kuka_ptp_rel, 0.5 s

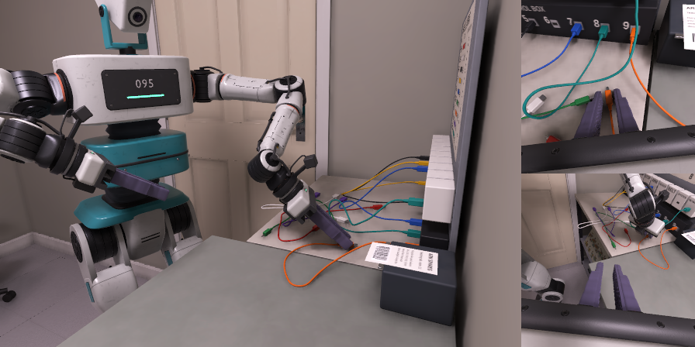R joints 126 67 -147 130 -29 22 -78, 362 -94 967, 13 83 -54, 99 -15 1, 19. L joints 86 22 -118 86 44 -80 122, 608 233 818, 53 47 -70, 66 -75 0, 22. Torso joints 351. Base. Camera 1013 -391 1193, -71 64 -27, 68 73 -4

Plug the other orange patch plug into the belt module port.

L: PTP_REL {A1 0.02, A2 -0.12, A3 0.09, A4 -0.18, A5 0.08, A6 -0.01, A7 -0.13}
L: GRIP(0.0)
